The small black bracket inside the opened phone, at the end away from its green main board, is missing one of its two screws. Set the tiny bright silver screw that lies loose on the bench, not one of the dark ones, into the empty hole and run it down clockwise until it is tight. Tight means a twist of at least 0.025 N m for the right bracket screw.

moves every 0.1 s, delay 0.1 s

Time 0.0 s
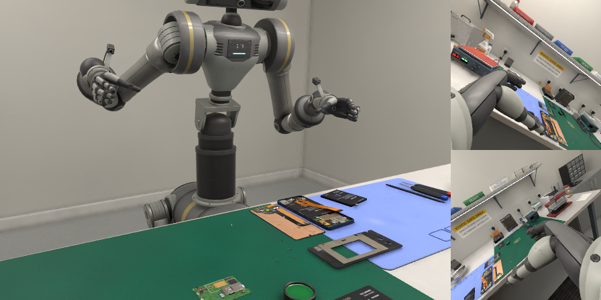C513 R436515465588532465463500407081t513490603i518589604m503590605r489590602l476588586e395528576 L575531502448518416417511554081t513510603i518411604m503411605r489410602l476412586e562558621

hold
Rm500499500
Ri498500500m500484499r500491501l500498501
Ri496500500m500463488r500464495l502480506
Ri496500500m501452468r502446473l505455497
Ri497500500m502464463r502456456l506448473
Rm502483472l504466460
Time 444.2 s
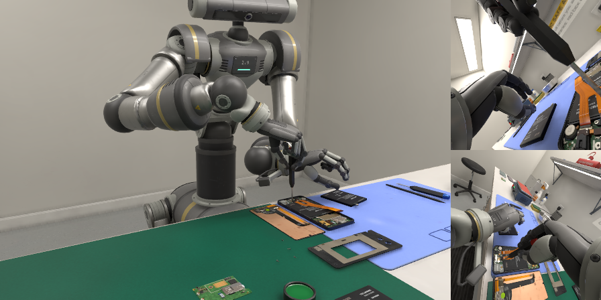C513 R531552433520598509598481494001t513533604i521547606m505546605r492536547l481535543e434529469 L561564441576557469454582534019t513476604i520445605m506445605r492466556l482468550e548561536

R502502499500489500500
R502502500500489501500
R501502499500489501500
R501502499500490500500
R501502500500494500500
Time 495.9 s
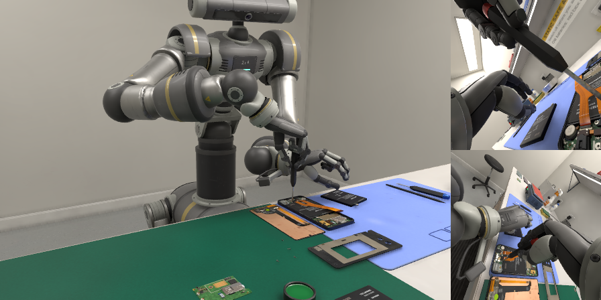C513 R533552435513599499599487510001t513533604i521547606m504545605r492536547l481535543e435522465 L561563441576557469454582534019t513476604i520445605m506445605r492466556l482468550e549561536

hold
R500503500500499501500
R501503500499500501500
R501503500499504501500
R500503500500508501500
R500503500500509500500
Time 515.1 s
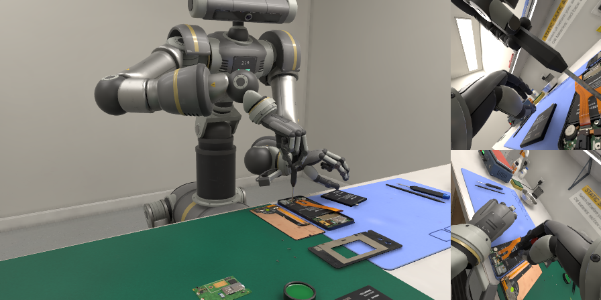C513 R533552436510599492587487453001t513533604i521547606m504545605r492536547l481535543e431517465 L561563441576557469454582534019t513476604i520445605m506445605r492466556l482468550e549561536

R498503500501487500500
R498503499500476500500
R498503498500483499500
R500503499500496499500
R500503500500502500500
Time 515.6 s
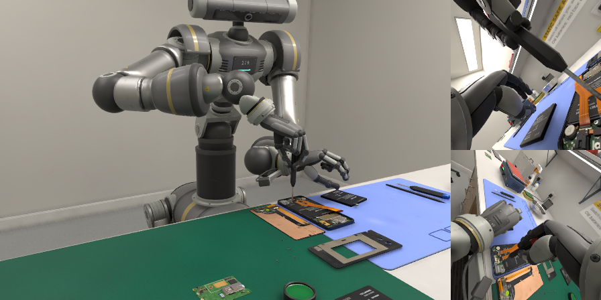C513 R533552436513599495595486473001t513533604i521547606m504545605r492536547l481535543e430516465 L561564441576557469453582534019t513476604i520445605m506445605r492466556l482468550e549561536

hold
R500503500500499501500
R500503500500496500500
hold
hold
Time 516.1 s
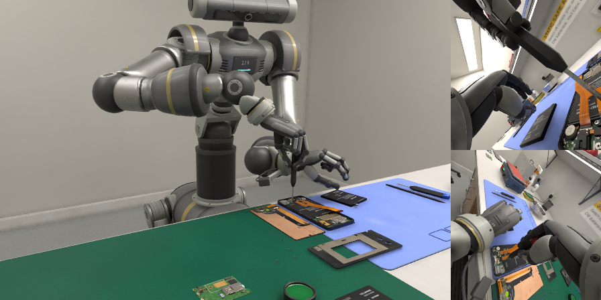C513 R533552436513599495596486474001t513533604i521547606m504545605r492536547l481535543e430516465 L561563441576557469453582534019t513476604i520445605m506445605r492466556l482468550e549561536

R500503500501499501500
hold
hold
R499503499500485501500
R500503498501473501500
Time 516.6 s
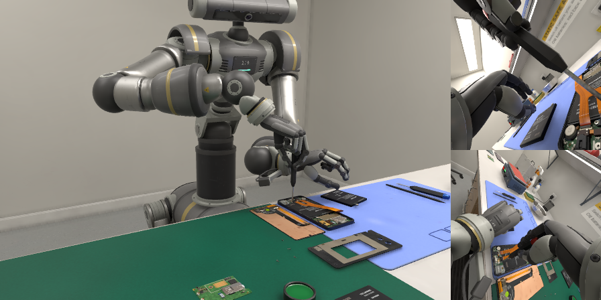C513 R533552436513599496596486477001t513533604i521547606m504545605r492536547l481535543e430516465 L561563441576557469454582534019t513476604i520445605m506445605r492466556l482468550e549561536

hold
R500503499500498500500
R499502500500505500500
hold
R500503500500494500500
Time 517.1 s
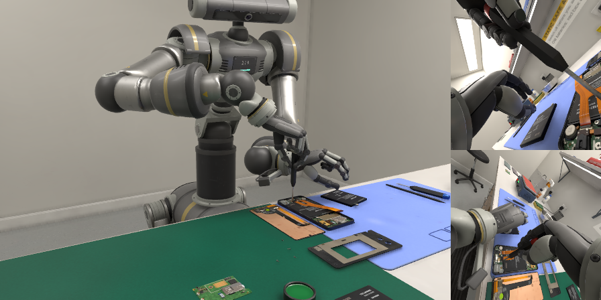C513 R533552435513599499599487493001t513533604i521547606m504545605r492536547l481535543e432515464 L561563441576557469454582534019t513476604i520445605m506445605r492466556l482468550e549561536

R500503500500485501500
R500503499500485501500t499511496
R501503499500492500500
R500503500500502500500
R499503501500509500500e494496501
